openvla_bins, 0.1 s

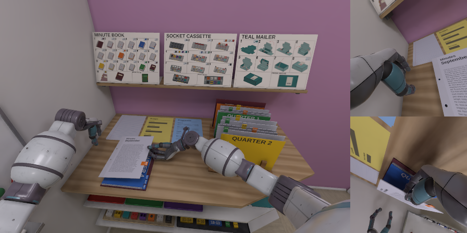R -138 184 885, -99 -13 -4, -13 85 51, 0, tips 21 49 153, 33 67 154, 8 68 154. L -430 117 860, -1 80 61, 25 59 -77, 52, tips 21 -22 153, 30 -94 154, 6 -94 154. Base. Head -26 34. Camera 735, 0 -83 -56

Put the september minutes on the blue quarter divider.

129 129 129 128 128 128 0 128 128 128 128 128 128 128 128 128 128 128 128 128 128 128 111 128 128 128 128 128 128 128 128 128 128 128 128 128 128
